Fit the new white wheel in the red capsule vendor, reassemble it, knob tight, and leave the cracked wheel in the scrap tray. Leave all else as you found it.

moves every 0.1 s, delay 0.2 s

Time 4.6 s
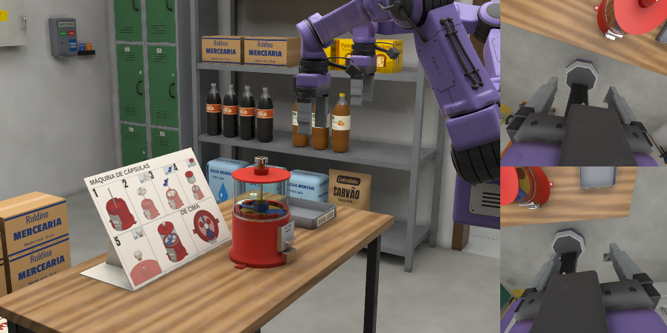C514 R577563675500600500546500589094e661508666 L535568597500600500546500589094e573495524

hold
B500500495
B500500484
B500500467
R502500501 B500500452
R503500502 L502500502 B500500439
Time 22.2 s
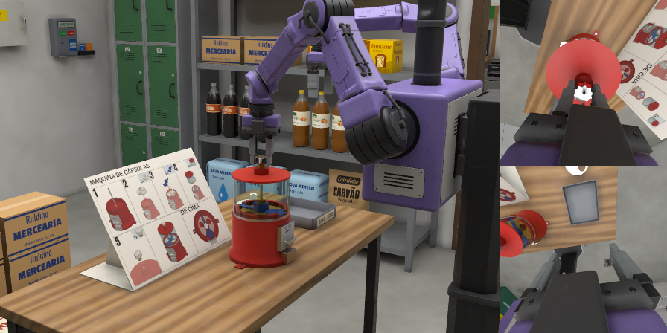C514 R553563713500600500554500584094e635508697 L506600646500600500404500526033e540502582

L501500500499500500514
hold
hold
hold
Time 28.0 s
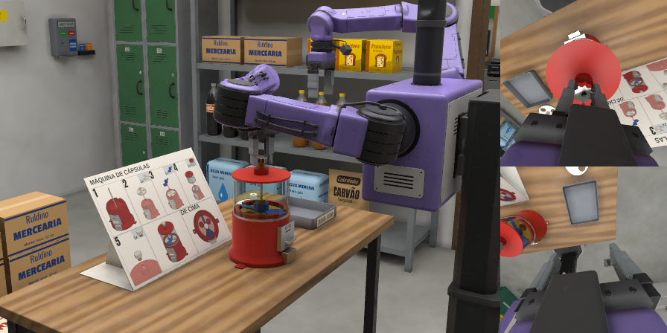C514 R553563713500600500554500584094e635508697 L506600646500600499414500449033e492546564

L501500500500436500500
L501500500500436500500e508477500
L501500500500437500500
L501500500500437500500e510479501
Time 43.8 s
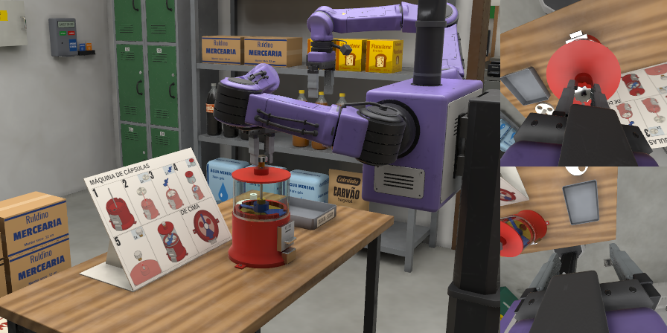C514 R553563713500600500554500584094e635508697 L506600646501600500423500436033e493543563

L500499500500435500500e507478500
L500499500500434500500
L500498500500435500500
L500498499500435500500e512474503
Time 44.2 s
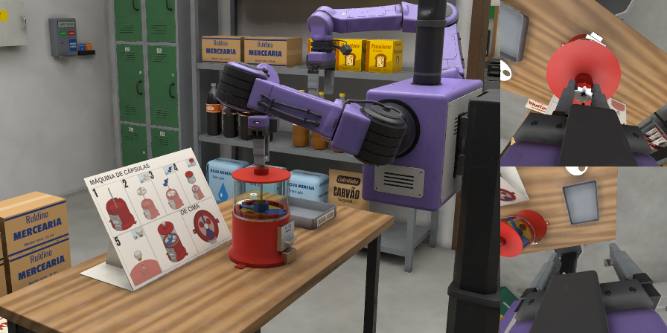C514 R553563713500600500554500584094e635508697 L506600646501600500492500400033e495535563

L500498499500435500500
L500498499500434500500e513477504
L500498499499435500500
L500498499499435500500e516477506
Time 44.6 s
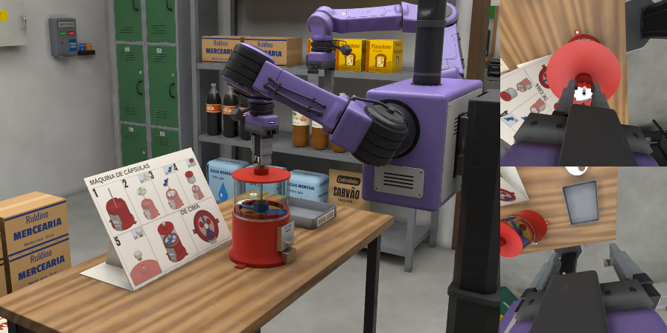C514 R553563714500600500554500584094e635508697 L506600646500600501567500425033e500526564

L501498499499435500500
L501497499500435500500e520477507
L501497499500435500500
L501497499500435500500
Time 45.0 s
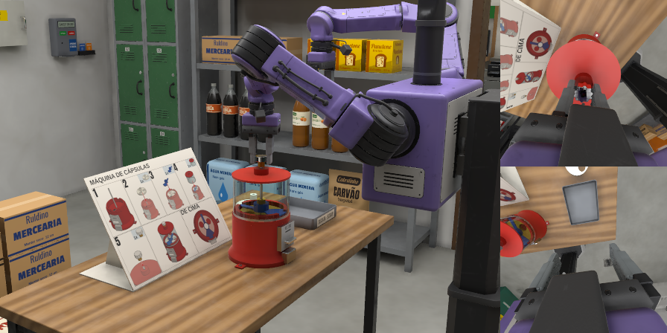C514 R553563713500600500554500584094e635508697 L506600646500600501599500486033e504520566

L501497499500435500500e524479510
L501497499500435500500
L502497499500435500500
L502497499500435500500e528483512
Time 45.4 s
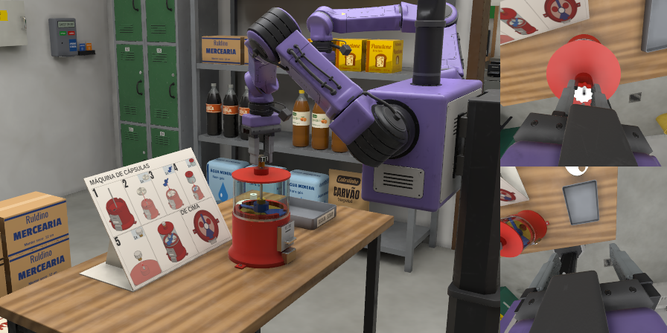C514 R553563714500600500554500584094e635508697 L506599646499600500572500570033e514510570

L502497499500438500500
L502496499500457500500
L501498499500478500500
hold
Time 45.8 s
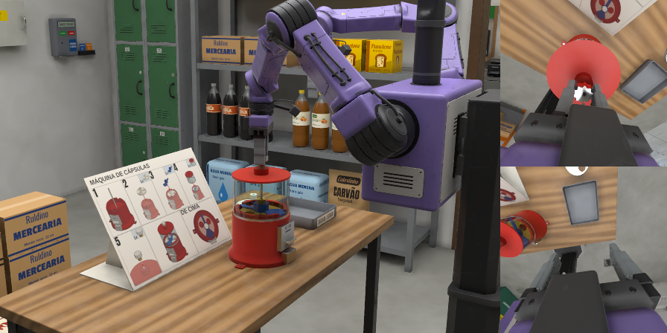C514 R552563713500600500554500584094e635508697 L506599646499600500510500599033e522506573

hold
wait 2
L501496500
L501491500
L502485500
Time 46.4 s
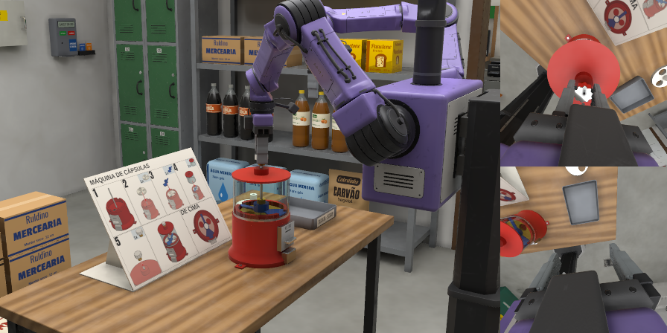C514 R553563713500600500554500584094e635508697 L506599646499600500491500600033e525504574

L500482498
L494483490500501500500
L486486481500502499500
L476495466500503499500e487496470
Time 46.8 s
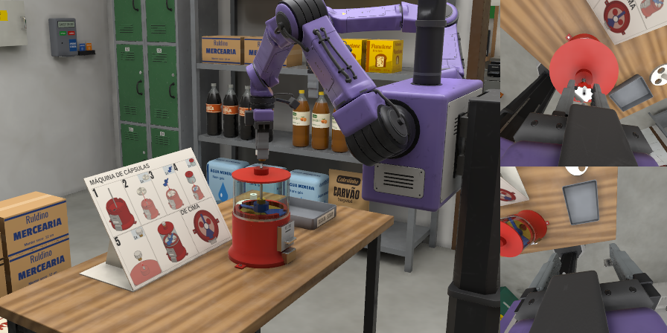C514 R553563713500600500554500584094e635508697 L506594646499600500491500600033e526503572

L469504455e483497464
L465512448500502500500e482500461
L464517446499502500500e483502463
L465523449499502501500e483506467
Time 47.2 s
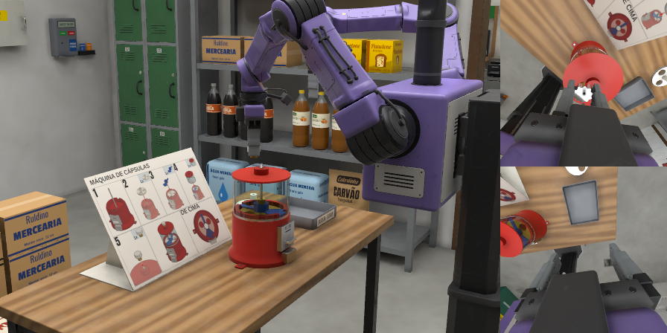C514 R553563714500600500554500584094e635508697 L499592636500600500494500600033e522501563

L467529453499503501500
L472541460
L478550468500503500500
L486559479
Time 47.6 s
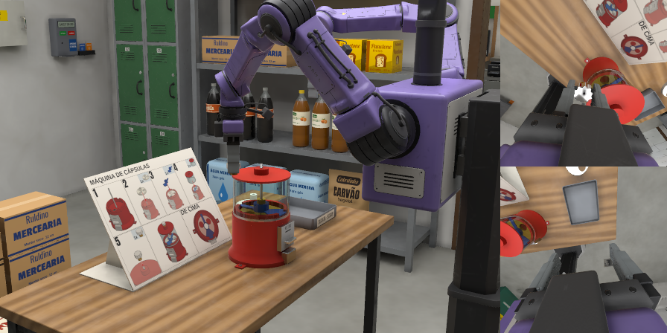C514 R553563713500600500554500584094e635508697 L486600618500600500496500600033e516503551

L492563489500503500500e477525514
L497565496e477529522
L500566499500503501500e479532525
L501566501e481534528
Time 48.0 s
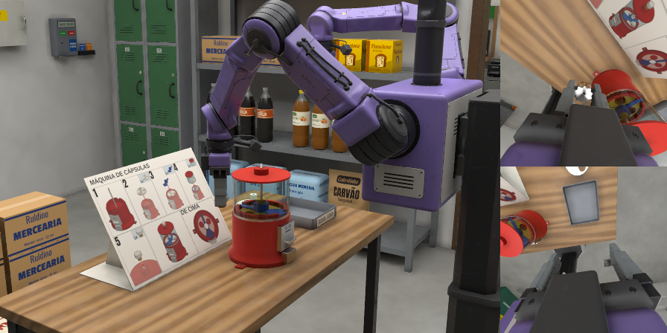C514 R553563713500600500554500584094e635508697 L480619609500600500500500600033e508510551

L501566501501502501500
L500562501501502501500
L500557501
L501545501
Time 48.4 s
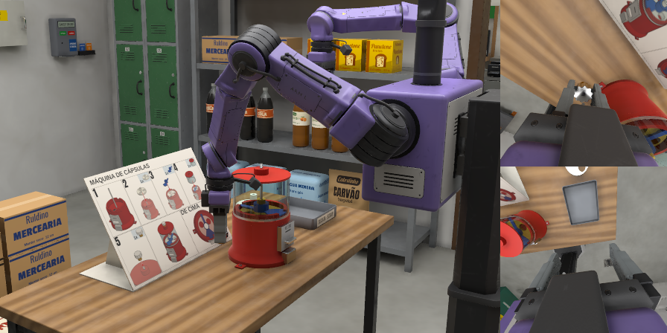C514 R553563713500600500554500584094e635508697 L480643609500600499502501600033e501522561

L501532501
L501521501
L500515501
L500509500500501500500
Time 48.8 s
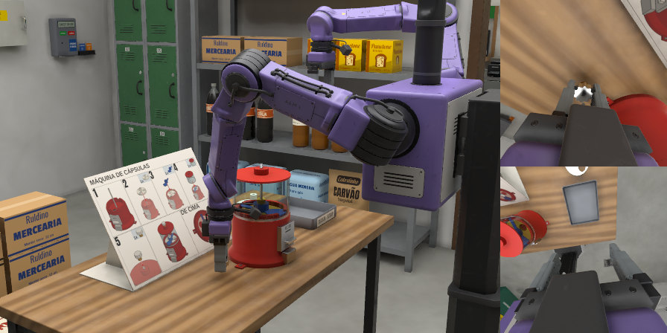C514 R553563713500600500554500584094e635508697 L480660609500600500504500600033e498534568

hold
hold
hold
L500501500500500500522
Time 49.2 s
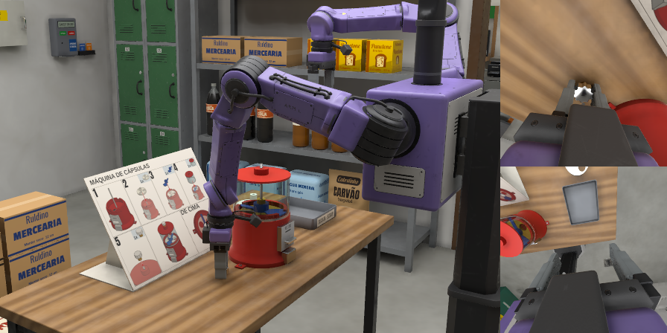C514 R553563713500600500554500584094e635508697 L480664609500600500505500600033e497536570

hold
hold
hold
L500497501500500500515
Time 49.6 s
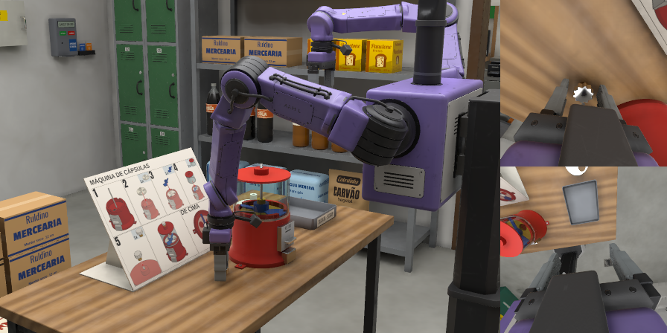C514 R553563713500600500554500584094e635508697 L480664609500600500505500600055e497537570

L500492501e499496494
L500486500
L500482500
L500473500500502501500
